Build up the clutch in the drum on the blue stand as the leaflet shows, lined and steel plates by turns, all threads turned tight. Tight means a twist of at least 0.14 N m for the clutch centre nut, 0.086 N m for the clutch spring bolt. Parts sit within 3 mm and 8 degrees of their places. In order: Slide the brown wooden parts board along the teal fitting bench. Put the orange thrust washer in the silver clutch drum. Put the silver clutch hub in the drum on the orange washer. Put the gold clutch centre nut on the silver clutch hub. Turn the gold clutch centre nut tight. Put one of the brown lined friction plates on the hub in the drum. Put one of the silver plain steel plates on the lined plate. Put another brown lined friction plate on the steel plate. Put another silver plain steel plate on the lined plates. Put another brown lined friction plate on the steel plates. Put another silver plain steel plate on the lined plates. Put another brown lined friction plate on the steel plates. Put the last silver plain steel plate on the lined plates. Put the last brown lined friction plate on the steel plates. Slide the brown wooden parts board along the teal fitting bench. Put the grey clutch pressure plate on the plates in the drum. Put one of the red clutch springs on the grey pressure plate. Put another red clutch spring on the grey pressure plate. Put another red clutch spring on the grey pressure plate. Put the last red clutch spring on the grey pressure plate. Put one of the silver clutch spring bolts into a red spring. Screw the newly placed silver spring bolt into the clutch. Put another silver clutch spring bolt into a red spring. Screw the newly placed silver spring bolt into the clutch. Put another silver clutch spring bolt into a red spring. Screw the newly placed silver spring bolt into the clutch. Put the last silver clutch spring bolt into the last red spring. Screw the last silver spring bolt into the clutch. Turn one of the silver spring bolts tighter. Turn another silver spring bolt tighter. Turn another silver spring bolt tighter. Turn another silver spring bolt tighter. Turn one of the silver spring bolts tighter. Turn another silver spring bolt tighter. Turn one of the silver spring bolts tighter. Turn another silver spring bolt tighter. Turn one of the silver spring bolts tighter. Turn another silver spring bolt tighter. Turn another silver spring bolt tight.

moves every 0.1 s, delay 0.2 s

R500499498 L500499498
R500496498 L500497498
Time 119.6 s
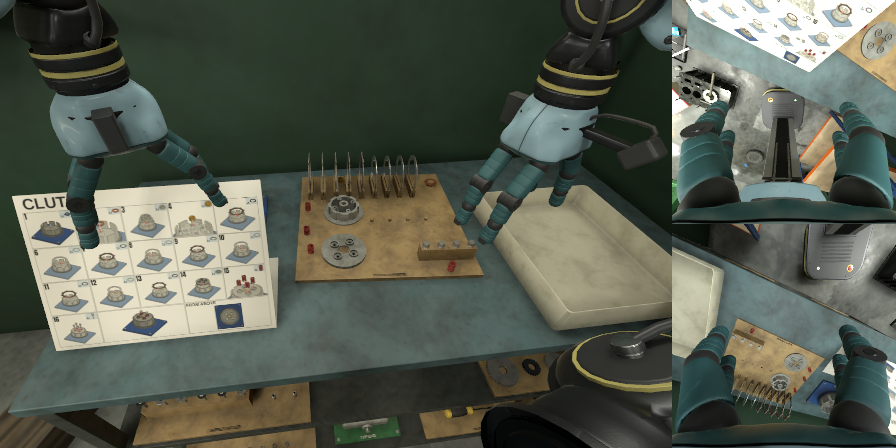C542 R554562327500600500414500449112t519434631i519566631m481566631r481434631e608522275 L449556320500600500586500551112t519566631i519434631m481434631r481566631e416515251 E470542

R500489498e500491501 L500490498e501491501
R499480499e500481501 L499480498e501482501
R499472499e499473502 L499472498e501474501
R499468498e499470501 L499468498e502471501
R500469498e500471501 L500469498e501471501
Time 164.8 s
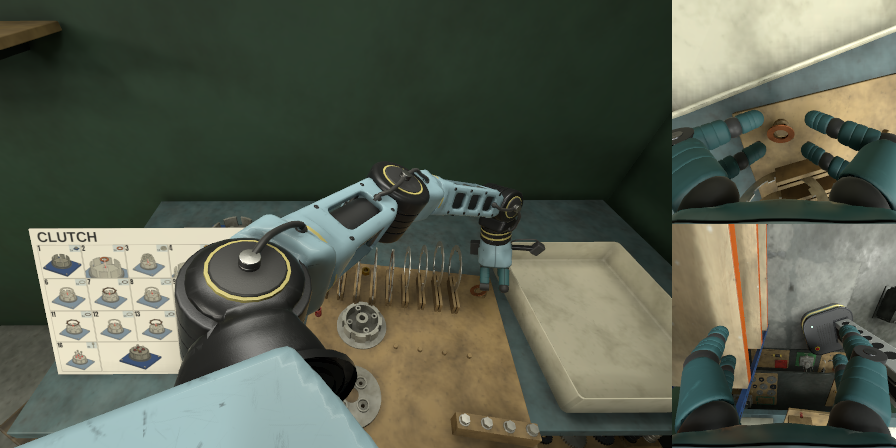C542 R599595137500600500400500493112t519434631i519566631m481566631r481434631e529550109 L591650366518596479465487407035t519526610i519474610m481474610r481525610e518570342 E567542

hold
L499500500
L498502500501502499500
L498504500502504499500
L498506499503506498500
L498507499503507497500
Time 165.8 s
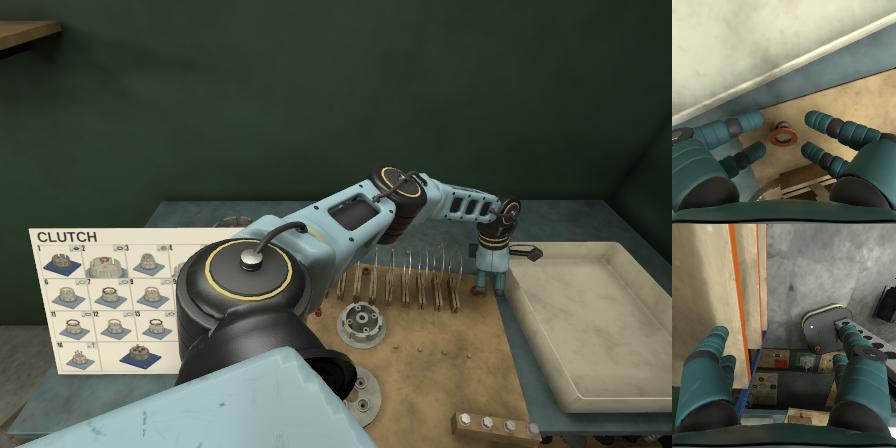C542 R599595137500600500400500493112t519434631i519566631m481566631r481434631e529550109 L591653366520596482457492410035t519526610i519474610m481474610r481525610e516571343 E567542

L498507499
L499506499
L499506499
L499506500
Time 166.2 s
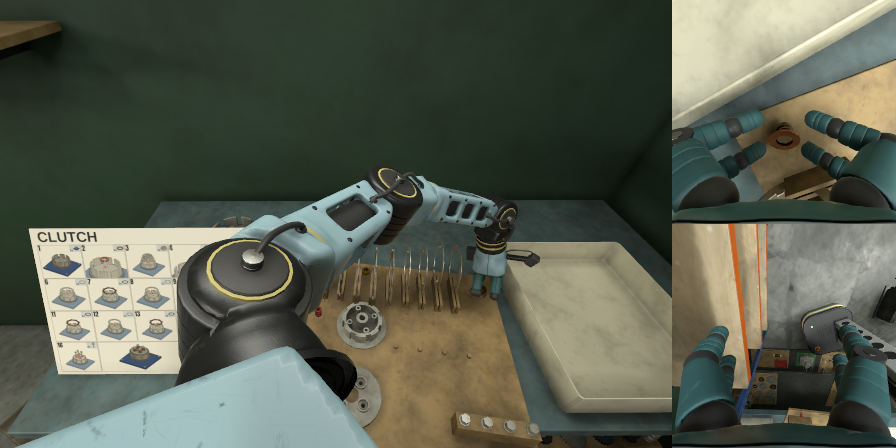C542 R599595137500600500400500493112t519434631i519566631m481566631r481434631e529550109 L590655366521596483452495413035t519526610i519474610m481474610r481525610e516572343 E567542

L499506500
L498505500
hold
L499502500
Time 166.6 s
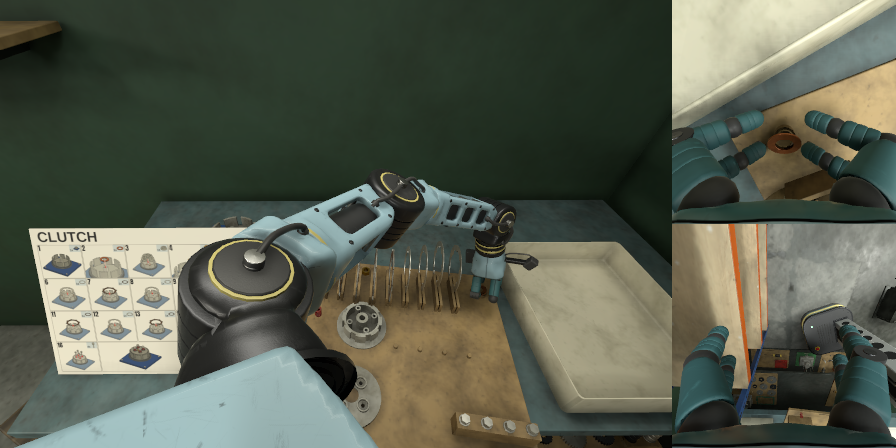C542 R599595137500600500400500493112t519434631i519566631m481566631r481434631e529550109 L590657366521596483451495413035t519526610i519474610m481474610r481525610e517573342 E567542

hold
L499500500
hold
hold
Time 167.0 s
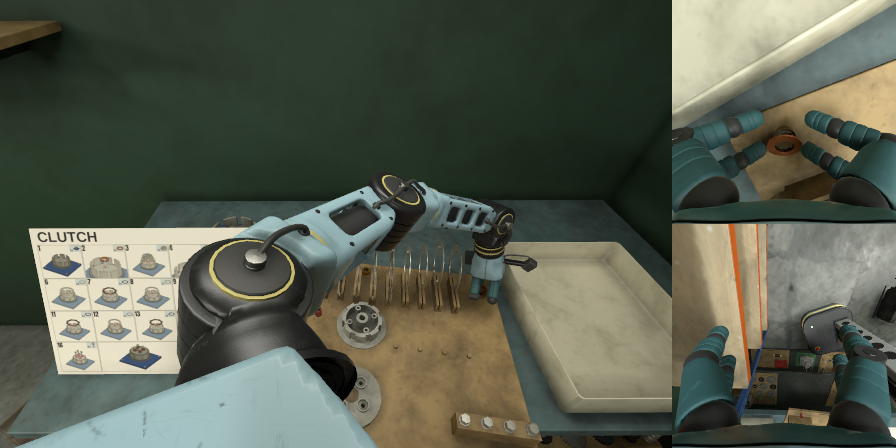C542 R599595137500600500400500493112t519434631i519566631m481566631r481434631e529550109 L590658366521596483451495413035t519526610i519474610m481474610r481526610e517574342 E567542

hold
Lt500496499i500504499m500504499r500496499
hold
hold
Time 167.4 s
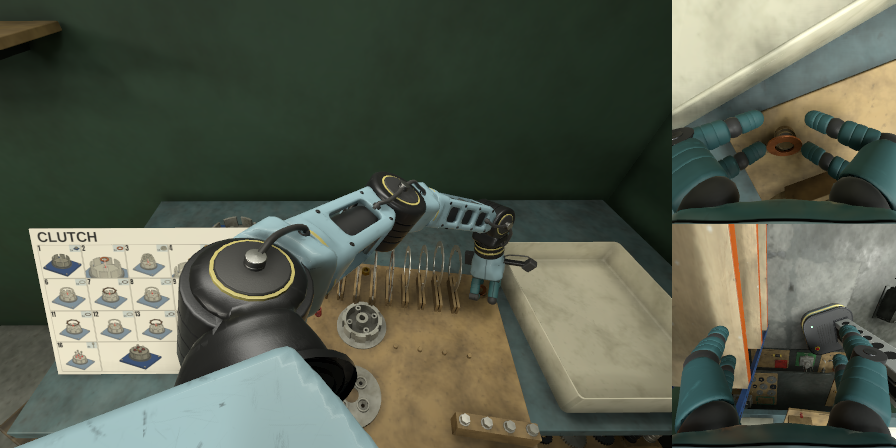C542 R599595137500600500400500493112t519434631i519566631m481566631r481434631e529550109 L590658366521596483451495413034t519525610i519475610m481474610r481525610e517574342 E567542

Lt500495500i500505500m500499500r500502500
Lt500495500i500505500m500498500
Lt500495500i500505500
Lt500495500i500505500
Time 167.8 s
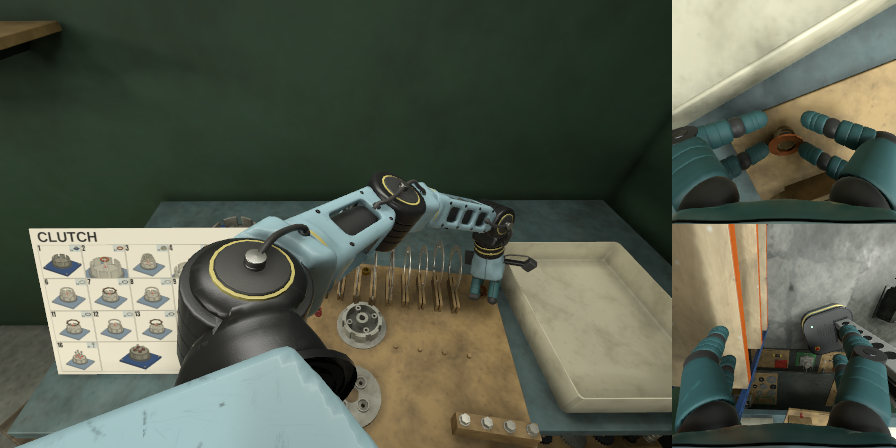C542 R599595137500600500400500493112t519434631i519566631m481566631r481434631e529550109 L590658366521596483451495413025t519520609i519479609m481477609r481524610e517574342 E567542

Lt500495500i500505500
Lt500495500i500505500
Lt500495500i500505500
Lt500495500i500505500
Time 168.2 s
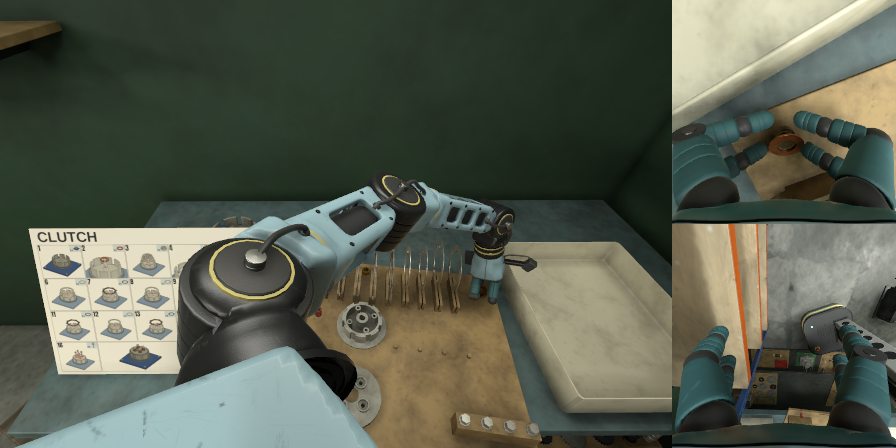C542 R599595137500600500400500493112t519434631i519566631m481566631r481434631e529550109 L590658366521596483451495413012t519513609i519486609m481475610r481525610e517574342 E567542

Lt500495500i500505500
Lt500495500i500505500
Lt500495500i500505500
Li500505500
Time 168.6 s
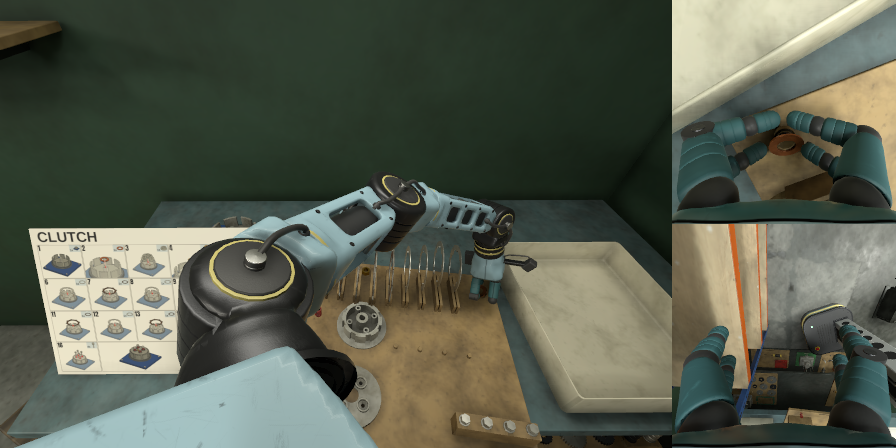C542 R599595137500600500400500493112t519434631i519566631m481566631r481434631e529550109 L590658366521596483451495413002t519508609i519490609m481475610r481525610e517574342 E567542

Lt500499498i500502498m500503498r500496498
Lt500498499i500503499m500502499r500498499
Li500503499m500505500r500495500
Lt500498500m500504501r500495501
Lm500504500r500495500
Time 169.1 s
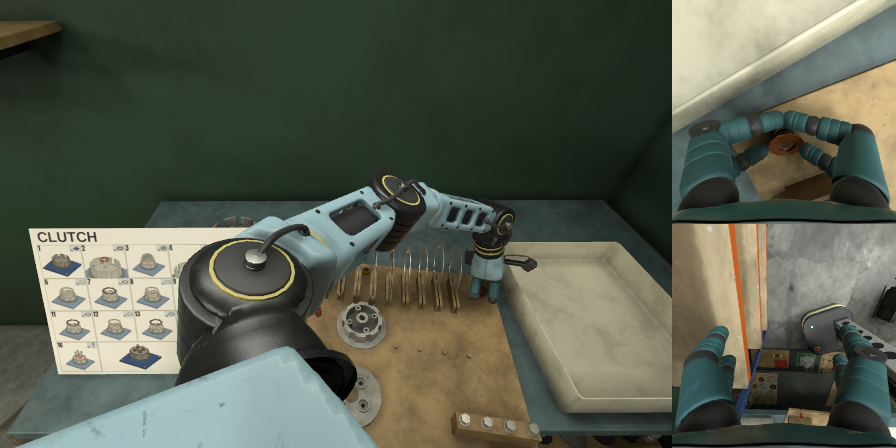C542 R599595137500600500400500493112t519434631i519566631m481566631r481434631e529550109 L590658366521596483451495413000t519506610i519493610m481477609r481523609e517574342 E567542

Lt500498498i500503498m500501499r500498499
Li500503497m500502498r500498498
hold
hold
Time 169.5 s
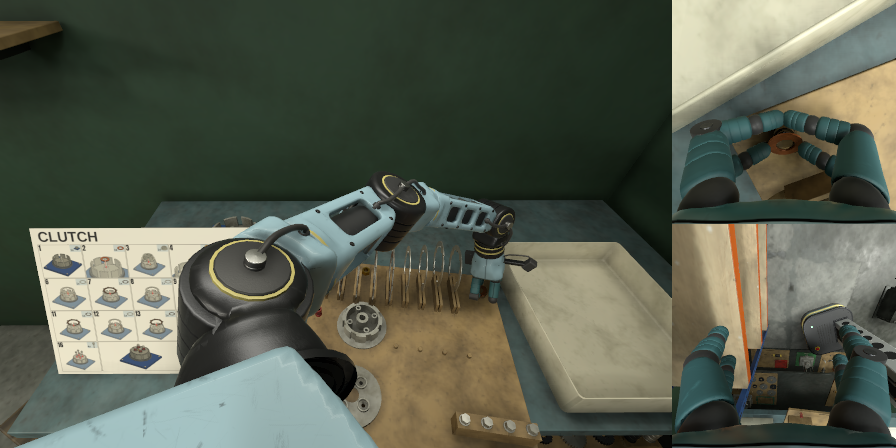C541 R599595137500600500400500493112t519434631i519566631m481566631r481434631e529550109 L590658366521596483451495413000t519506610i519493610m481479609r481522610e517574342 E567542

hold
Lt500499499i500502498
hold
Lm500501500
hold
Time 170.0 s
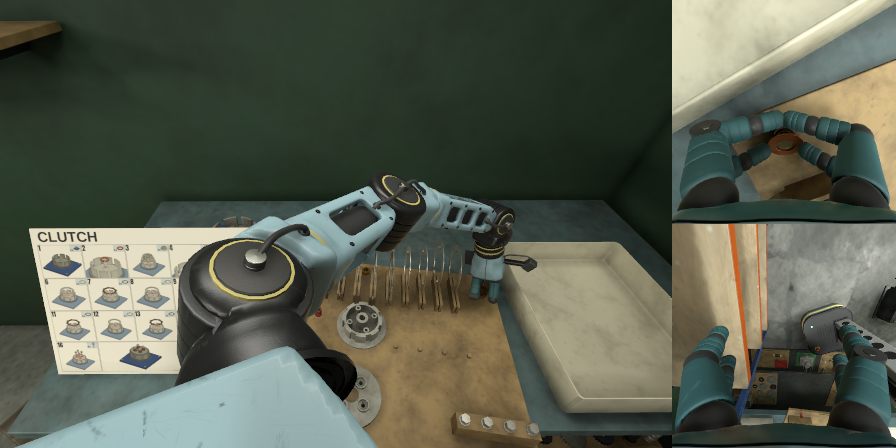C542 R599595137500600500400500493112t519434631i519566631m481566631r481434631e529550109 L590658366521596483451495413000t519506609i519493609m481480608r481522609e517574342 E567542

hold
Li500502498
Lt500499499
hold
hold
hold
hold
Lt500500499i500501499
hold
hold
Lt500499499
hold
hold
Li500502499
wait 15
L499498500
L499495500
L499492500
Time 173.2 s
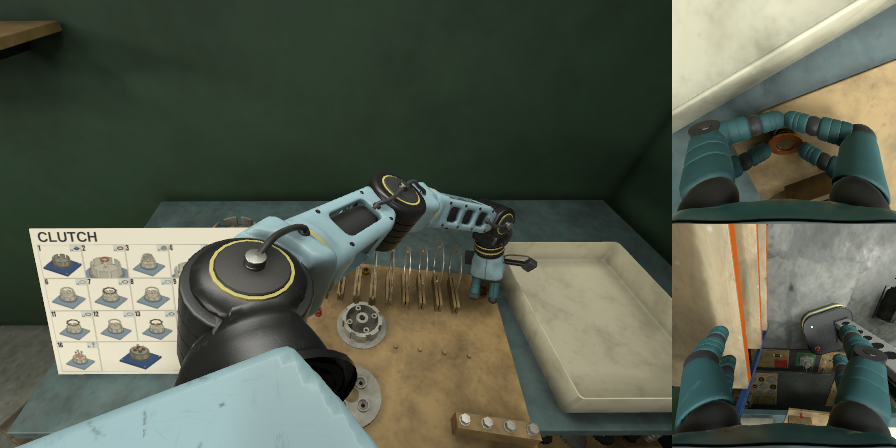C542 R599595137500600500400500493112t519434631i519566631m481566631r481434631e529550109 L590658366521596483451495413000t519506608i519493609m481480608r481522609e517574342 E567542

L499490500r500498499
L498489499
L498488500
L499487499
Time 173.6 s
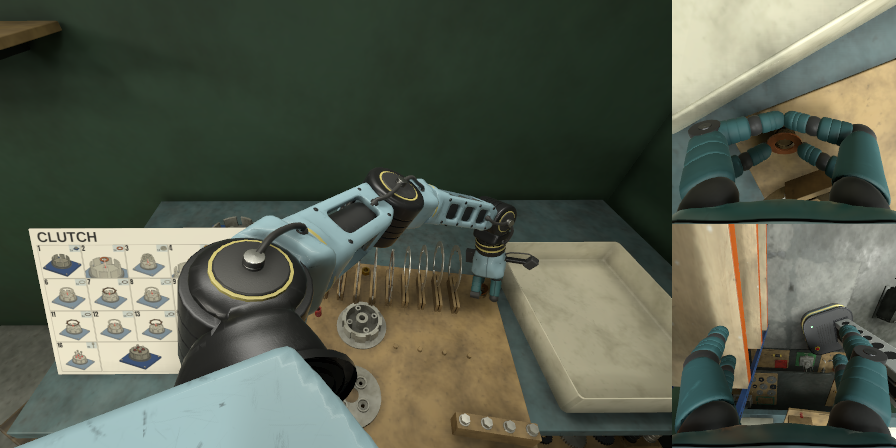C542 R599595137500600500400499493112t519434631i519566631m481566631r481434631e529550109 L590656366521596484451496413000t519506608i519493609m481480608r481521609e516572343 E567542

L499488500
L499491500
hold
hold
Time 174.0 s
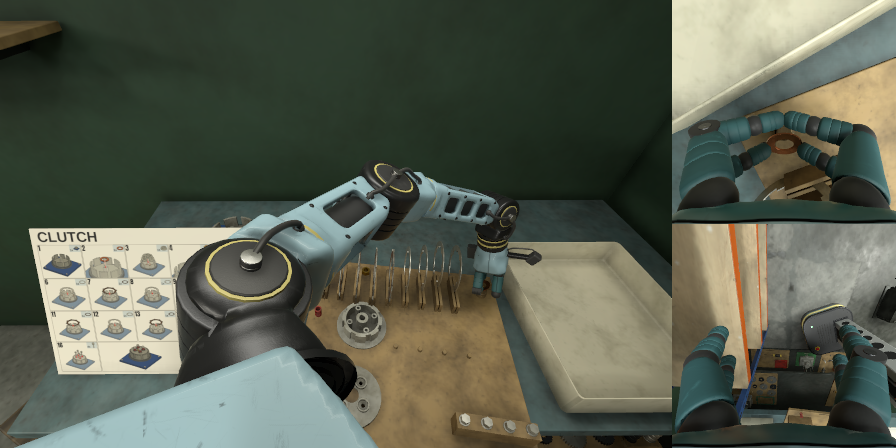C542 R599595137500600500400500493112t519434631i519566631m481566631r481434631e529550109 L590652366521596484451496413000t519506608i519493609m481480608r481521609e514570344 E567542

hold
hold
hold
hold
hold
hold
hold
Lt500498499
hold
hold
hold
hold
hold
hold
Lt500499499
hold
hold
hold
hold
hold
hold
hold
hold
hold
Lt500500499
Li500501498
hold
Lt500499500i500501499
hold
hold
hold
hold
hold
Li500502499
hold
Lt500499499
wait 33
L499487500
L498473500e491482508
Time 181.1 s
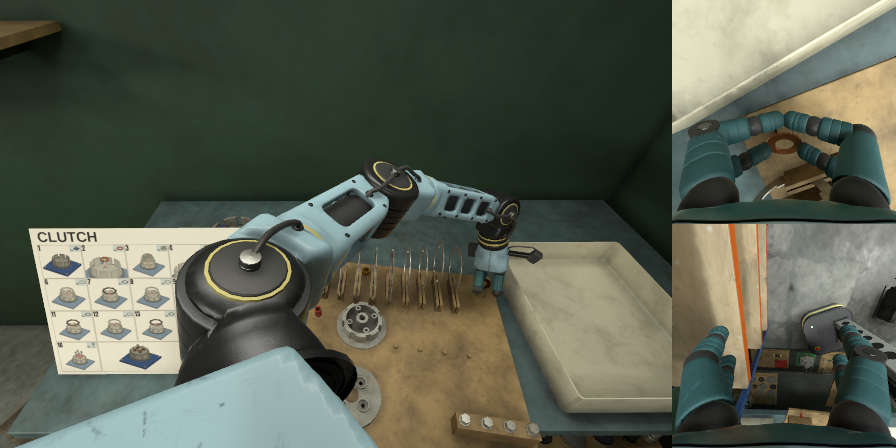C542 R599595137500600500400500493112t519434631i519566631m481566631r481434631e529550109 L590652366521596483451495413000t519506608i519493608m481480608r481521609e514570344 E567542

L495452501e483471514
L488436502500499500500t500498500
L472431507500496501500
L455435512500493502500
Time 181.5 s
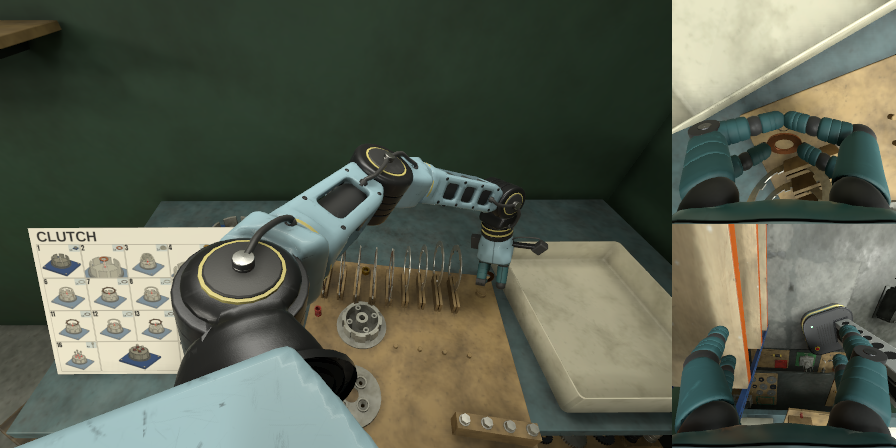C542 R599594137499600500400499493112t519434631i519566631m481566631r481434631e529550109 L589640366521596484451496413000t519506608i519493608m481480608r481521609e510562348 E567542

L436451518499490503500t500499499
L423468522499488504500
L416484524499487505500
L413493525499486505500
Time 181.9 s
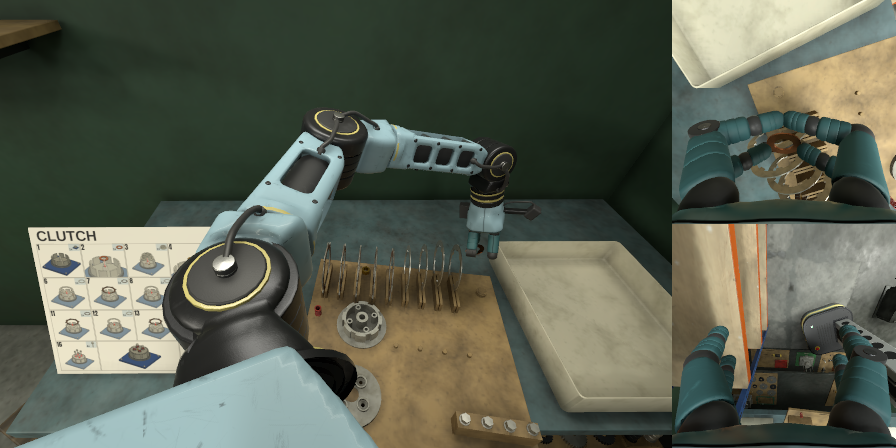C542 R599594137499600500400499493112t519434631i519566631m481566631r481434631e529550109 L574623371521597487460496409000t519506609i519493609m481480608r481520608e491554355 E567542

L412498526500486505500t500500501i500501501m500504501r500496501
L411499526500486505500
L410500526500486505500m500504501r500496501
L409500525500486504500m500505500r500495500
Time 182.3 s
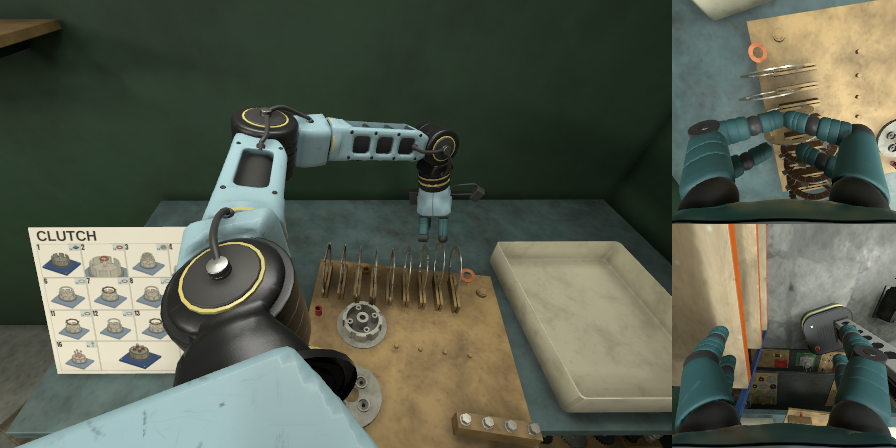C542 R599594137499600500400499493112t519434631i519566631m481566631r481434631e529550109 L547621379519598490474495404000t519506610i519493610m481482609r481518609e468555354 E567542

L409500524500485504500t500499499i500502499m500505500r500495500e441510475
L410500524501485504500m500505500r500495500e446512473
L410500523501485504500i500500499m500505500r500495500
L410501522501486504500m500505500r500495500
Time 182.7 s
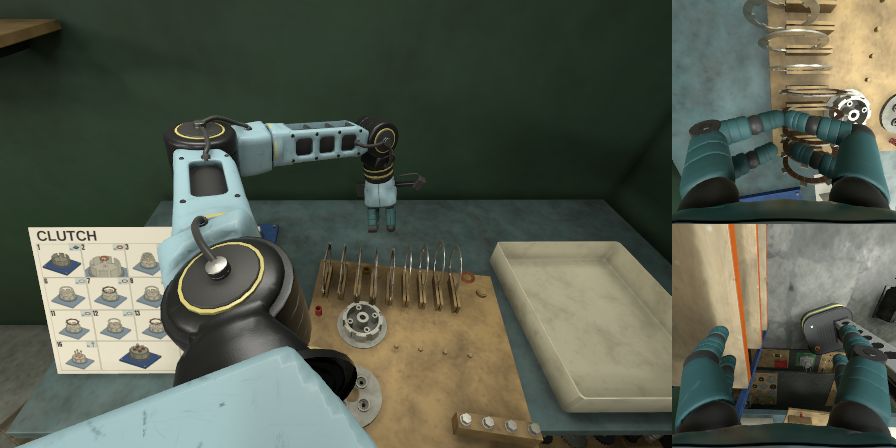C542 R600594137500600500400500493112t519434631i519566631m481566631r481434631e530550109 L520621386517598493489494401000t519506610i519493610m481488609r481513609e449557347 E567542

L409501522501485504500m500505500r500495500
L408500521501485504500m500505500r500495500
L408500521501485504500t500500499i500500499m500502500r500497500e471504473
L408500521501485504500t500498498i500504497m500502498r500498498e475504474
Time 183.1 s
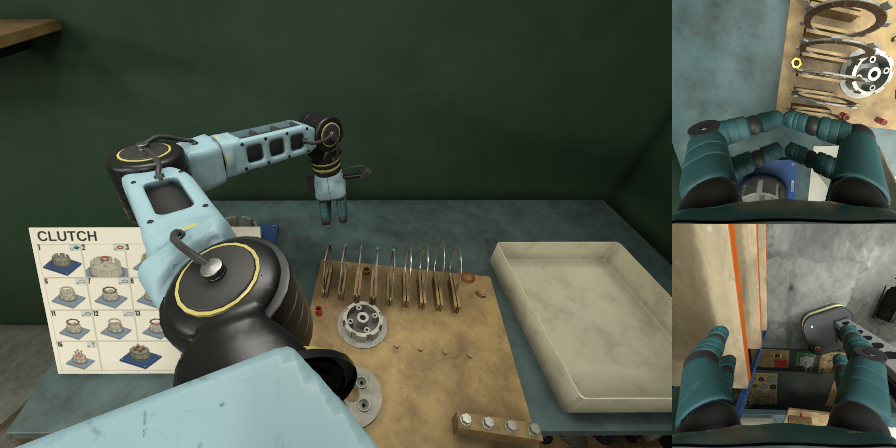C542 R600594137500600500400500493112t519434631i519566631m481566631r481434631e530550109 L493621393515599496505495400000t519506609i519492610m481493609r481507609e436560337 E567542

L408500520502485504500t500495497i500507495m500505496r500495496e479503477
L409500520502485503500t500494496i500509494m500507494r500493494e484500482
L408501520502485503500t500497499i500504498m500502498r500498498e488500485
L411505520502486503500t500499500i500502499m500500499r500500499e494501492
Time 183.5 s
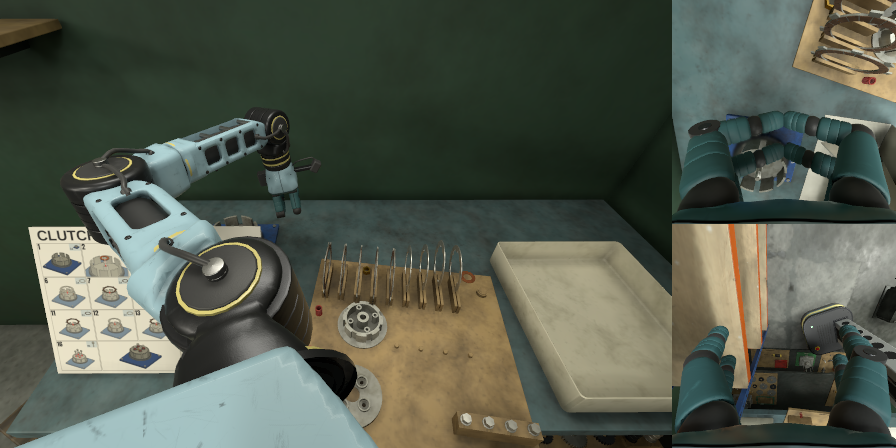C542 R600594137500600500400500493112t519434631i519566631m481566631r481434631e530550109 L466621400512599500520497402000t519505608i519494608m481494608r481506608e429561330 E567542

L422520517502487503500t500500499i500501499e499506498
L437535514502490503500t500500499
L458542509
L477539505501496502500
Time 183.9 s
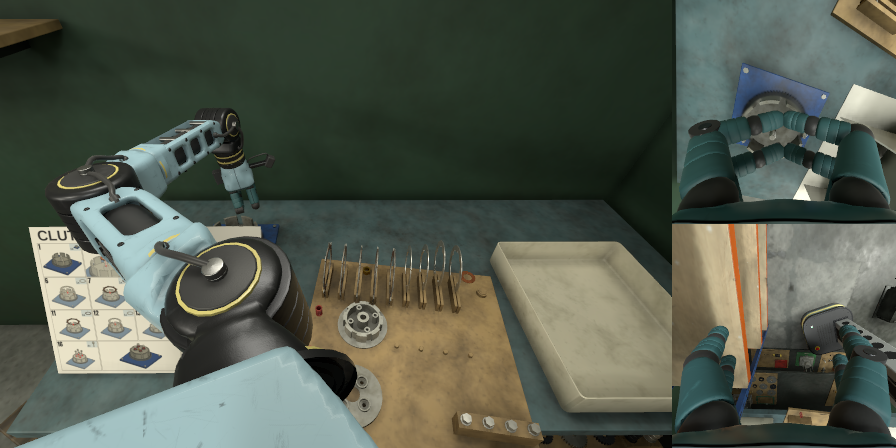C541 R600594137500600500400500493112t519434631i519566631m481566631r481434631e530550109 L441626406511599502534498406000t519506609i519493609m481493608r481507608e428562329 E567542

L489527502
hold
hold
hold
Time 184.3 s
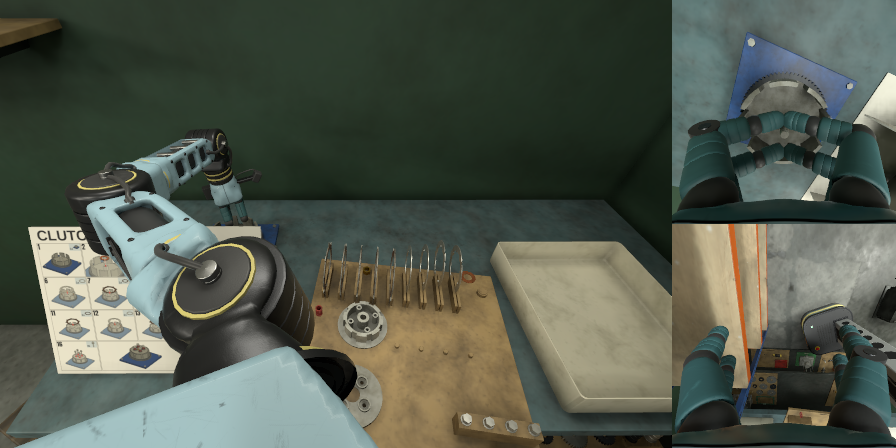C542 R600594137500600500400500493112t519434631i519566631m481566631r481434631e530550109 L436636407509600503537499407000t519506609i519493609m481493608r481507608e430565330 E567542

hold
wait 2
Le501489504
Le501481504
Le503473507
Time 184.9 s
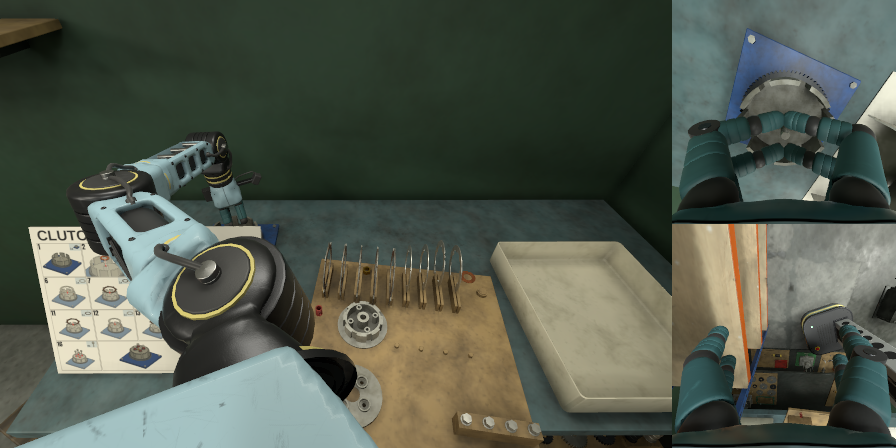C542 R600594137500600500400500493112t519434631i519566631m481566631r481434631e530550109 L435636407509600503537500407000t519506609i519493609m481493608r481507608e430564330 E567542

Lr500499500e505471509
Le506473509
hold
Re499498500 Le504488505
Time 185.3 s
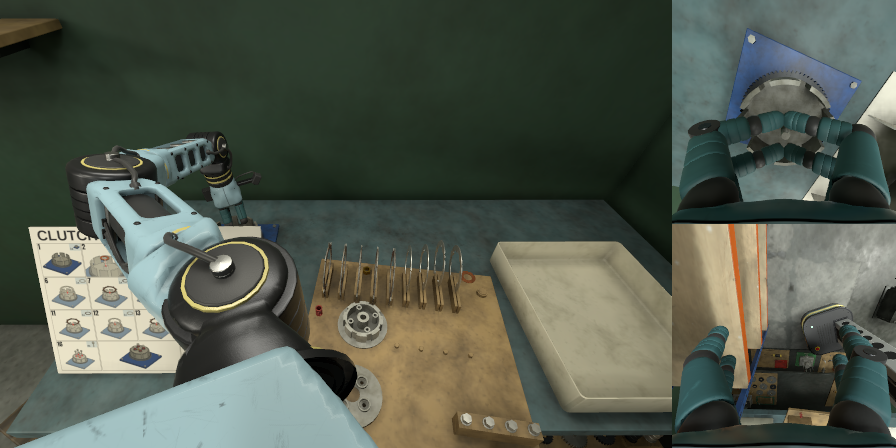C542 R600594137500600500400500493112t519434631i519566631m481566631r481434631e530550109 L435636407509600503537500407000t519506609i519493609m481493608r481507608e431556333 E567542

hold
hold
hold
hold
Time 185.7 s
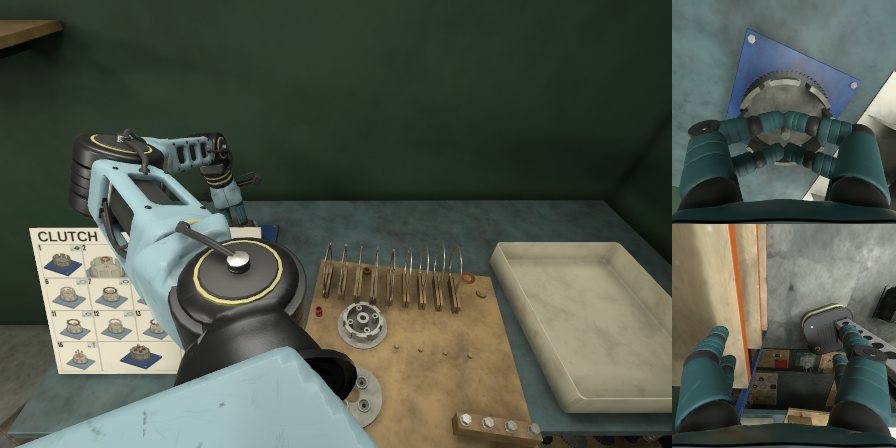C542 R600594137500600500400500493112t519434631i519566631m481566631r481434631e530550109 L435637407509600503537500407000t519506609i519493609m481493608r481507608e432553334 E567542

hold
L500485500
L500472500i500501499
L500461499
L501461499
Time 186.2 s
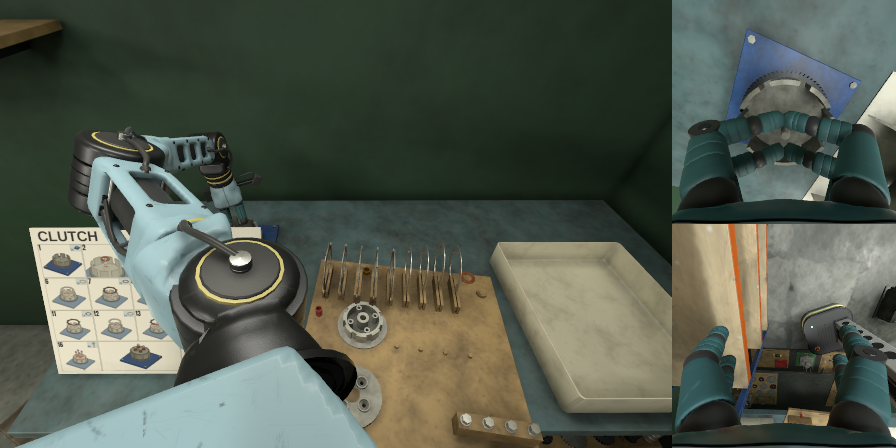C542 R600594137500600500400500493112t519434631i519566631m481566631r481434631e530550109 L435635407509600503537500407000t519506609i519493609m481493608r481507608e432552333 E567542

L500470499
hold
hold
hold
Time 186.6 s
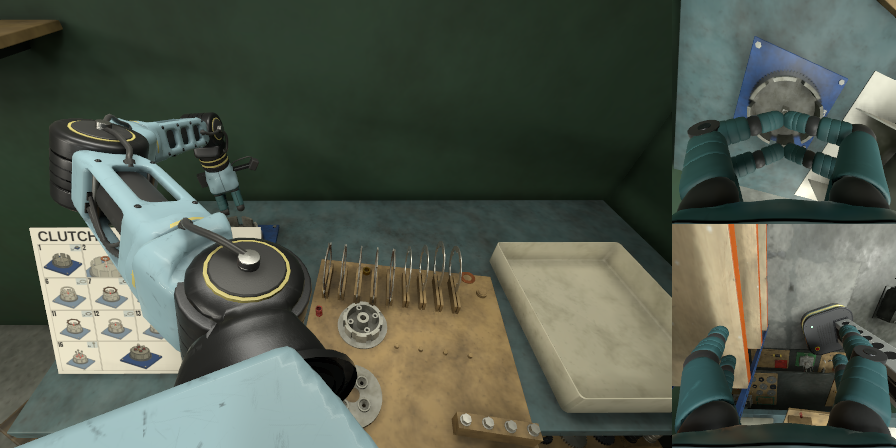C541 R600594137500600500400500493112t519434631i519566631m481566631r481434631e530550109 L435624407509600504537500407000t519506608i519493609m481493608r481507608e430548331 E567542

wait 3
Li500502499
L501500499
hold
L501500499
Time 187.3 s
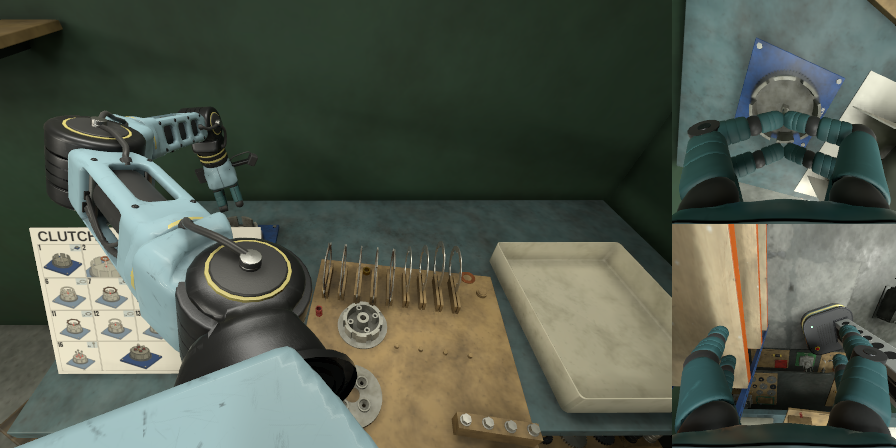C542 R600594137500600500400500493112t519434631i519566631m481566631r481434631e530550109 L435623407509600503537500407000t519506608i519493609m481493608r481507608e430548331 E567542

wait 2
B499501495
B496505481
B492510463
B490513451
L498501501 B490513450
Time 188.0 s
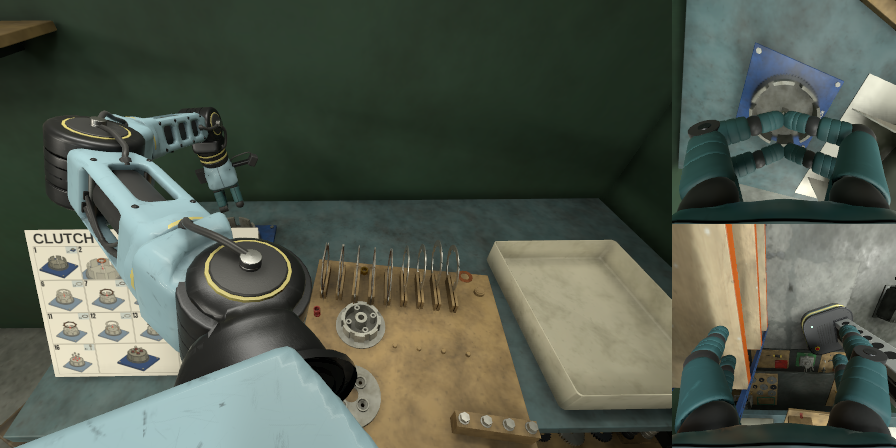C541 R600595137499600500400499493112t519434631i519566631m481566631r481434631e526550109 L435623407509600504537500407000t519506608i519493609m481493608r481507608e430548333 E567542

B492511460
B495506478
hold
hold
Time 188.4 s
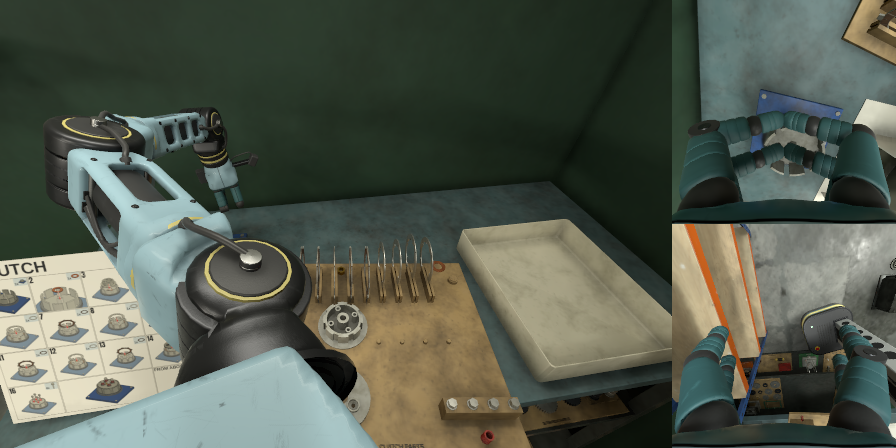C542 R600594137500600500400500493112t519434631i519566631m481566631r481434631e530550109 L436624407509600503537500407000t519506608i519493609m481493608r481507608e431548331 E567542

hold
hold
hold
L509497499
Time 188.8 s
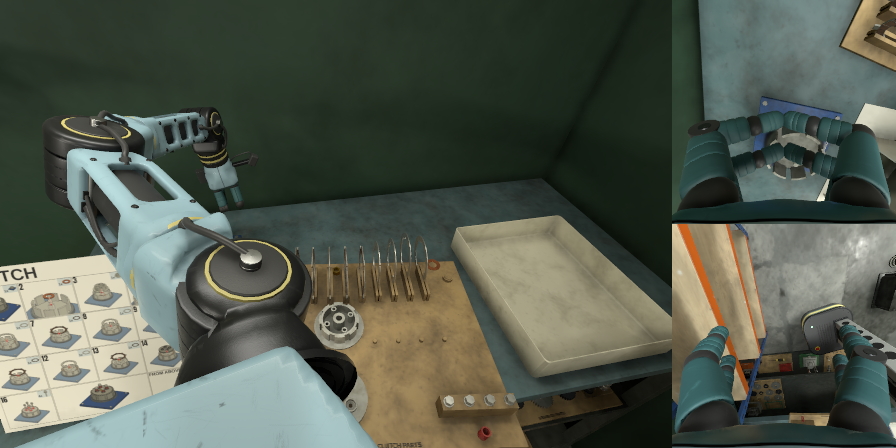C541 R600595137500600500400500493112t519434631i519566631m481566631r481434631e529550109 L435623407509600503537500407000t519506608i519493609m481493608r481507608e430548332 E567542

L522494497500501500500t500502500i500499499m500499500r500502500
L542493494500502500500t500511501i500490501m500491501r500509501
L558495492500504499500t500515501i500482501m500483502r500516501
L572497491500504499500t500518501i500482501m500483501r500517501
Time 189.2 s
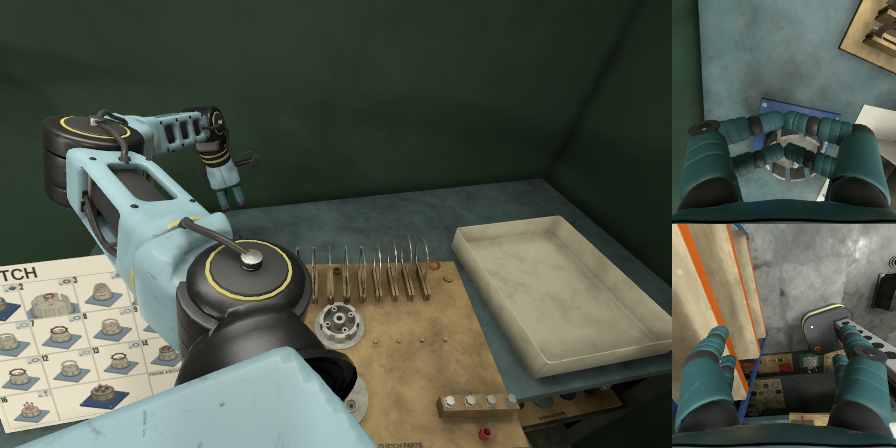C542 R600594137500600500400500493112t519434631i519566631m481566631r481434631e530550109 L439623406509600503536500407000t519507609i519492609m481493608r481508608e430546331 E567542

L580499490500505499500m500488501
L584500489500505499500t500506500i500494500r500506500e513501514
L586500489500505498500i500498500
L587499489500505498500i500501500
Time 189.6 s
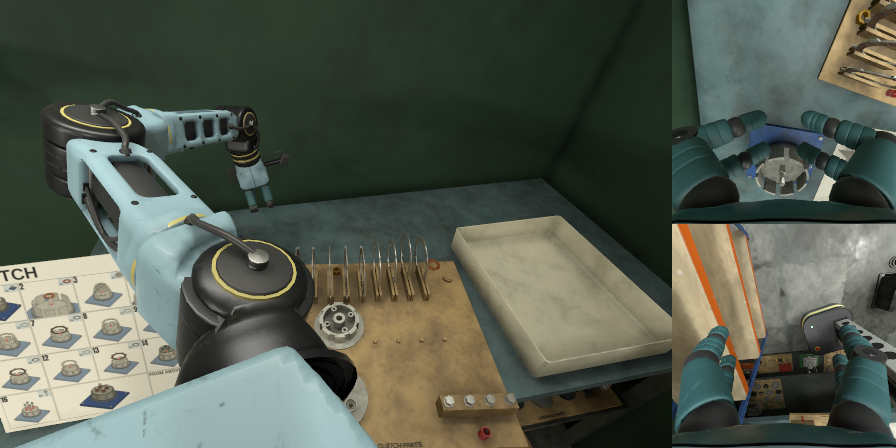C542 R600594137500600500400500493112t519434631i519566631m481566631r481434631e530550109 L460622404509600503532500405034t519525610i519475610m481476610r481524610e433544334 E567542

L587499489500505498500i500501500
L587499488500505498500i500501500
L588500488500505498500i500499500
L587500488500505498500i500499500
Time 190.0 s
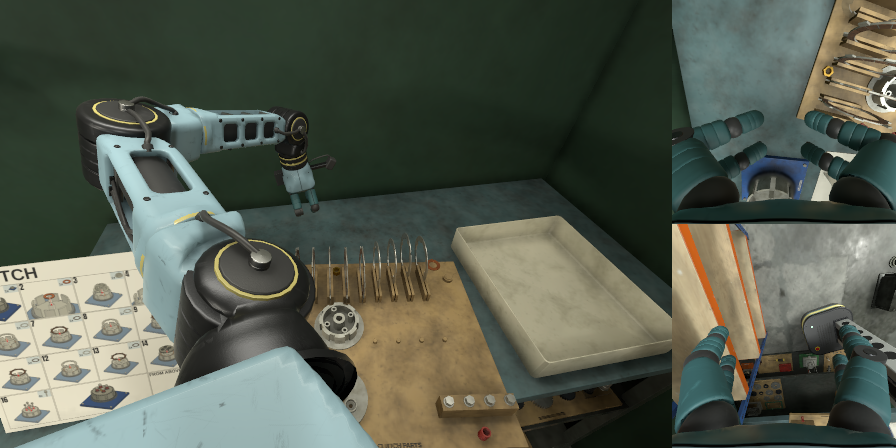C542 R600595137500600500400500493112t519434631i519566631m481566631r481434631e530550109 L487622401510599503527500404034t519525610i519475610m481475610r481525610e440547341 E567542

L587500488501505498500
L587499489501505498500
L587499488501505498500
L587499489500505498500
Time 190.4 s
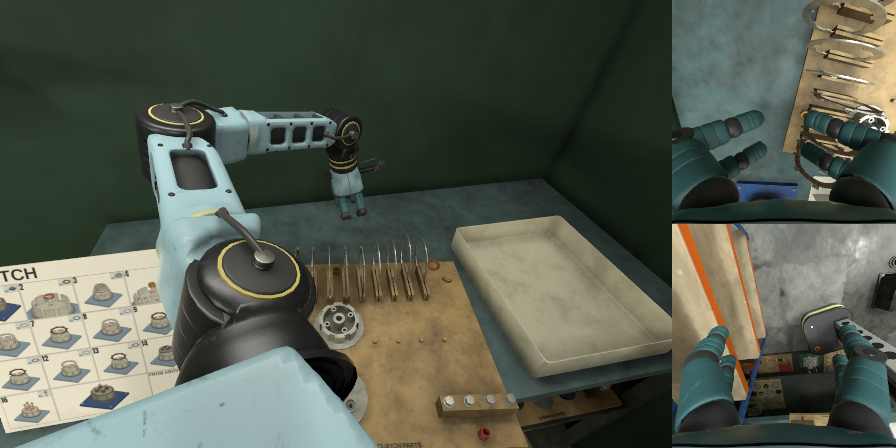C542 R600595137500600500400500493112t519434631i519566631m481566631r481434631e529550109 L514622398512599502522499402035t519525610i519475610m481475610r481525610e453552349 E567542

L587500488501505498500
L586505488501505498500
L583513488501505498500e571518505
L574529490e570520499
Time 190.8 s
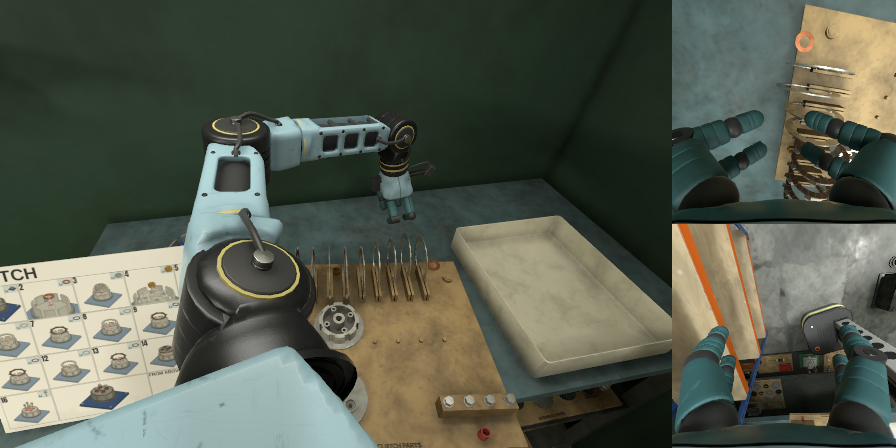C542 R600595137500600500400500493112t519434631i519566631m481566631r481434631e529550109 L541622395513599501517499401035t519525610i519475610m481475610r481525610e472559354 E567542

L562545492501503499500e565520493
L543560494502502499500e550525489
L525566496502502499500
L511560498
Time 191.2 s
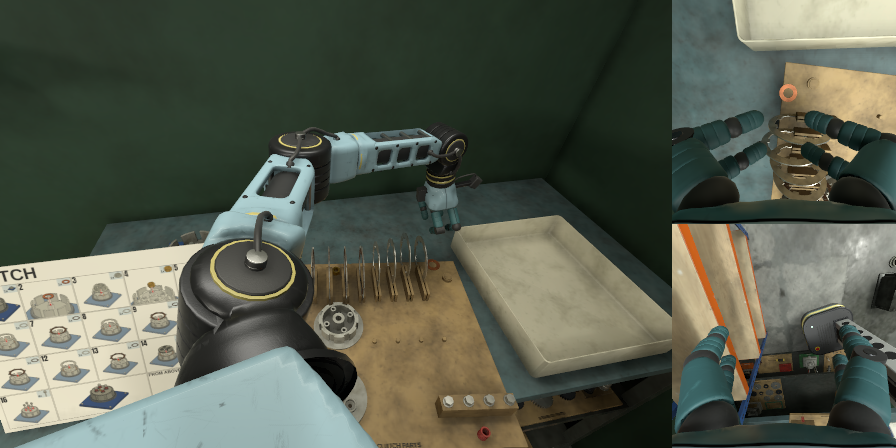C542 R599595137500600500400500493112t519434631i519566631m481566631r481434631e529550109 L564631392514599500513498401035t519525610i519475610m481475610r481525610e492566353 E567542

L503547500
L499530501
L498516501
hold
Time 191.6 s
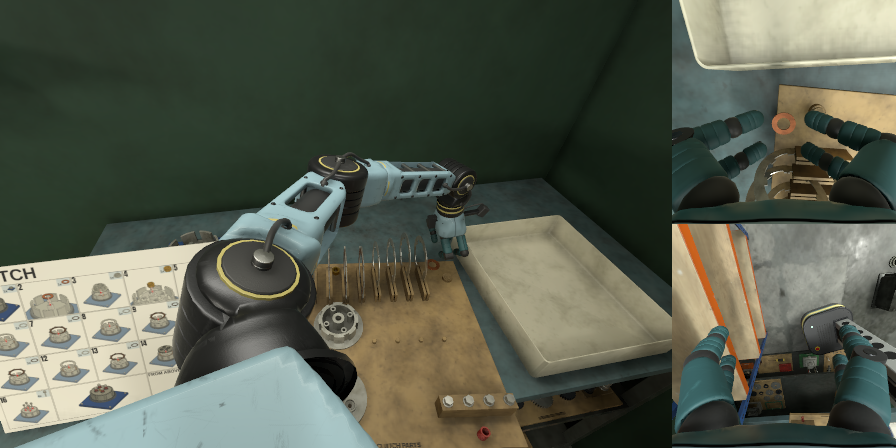C542 R599594137500600500400500493112t519434631i519566631m481566631r481434631e529550109 L569649391514599501511499401035t519525610i519475610m481475610r481525610e499572350 E567542

hold
hold
hold
hold
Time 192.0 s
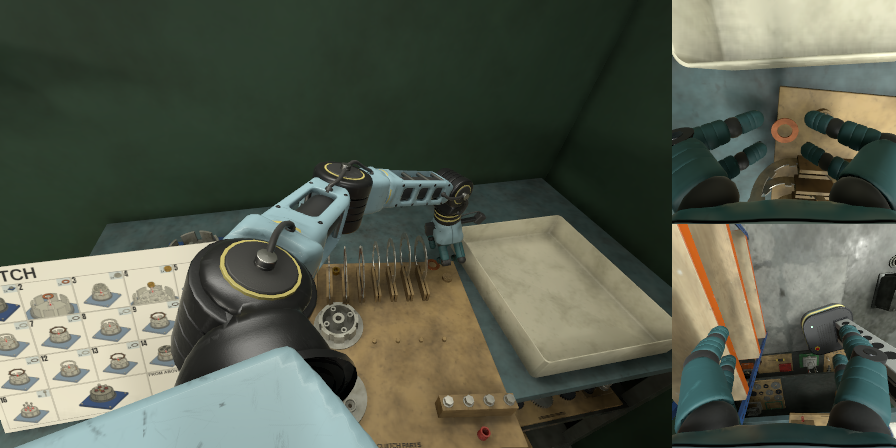C542 R599594137500600500400500493112t519434631i519566631m481566631r481434631e529550109 L568652391515599502512500401035t519525610i519475610m481475610r481525610e500573350 E567542

hold
hold
L498499500
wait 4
L499502499
L499504499500500501500
L499506499
